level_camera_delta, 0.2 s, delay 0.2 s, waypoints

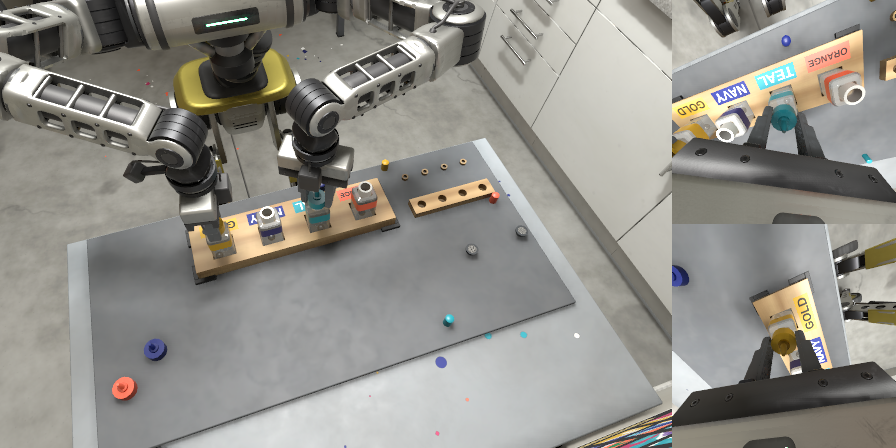R -193 647 397, 0 100 0, -16 0 99, 32. L -21 646 454, 0 100 0, 97 0 -25, 32. Base. Camera 763, 2 85 53, 100 -2 0

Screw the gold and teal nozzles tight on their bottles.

R500501500500451500510 L499500500500451500510 B500500500
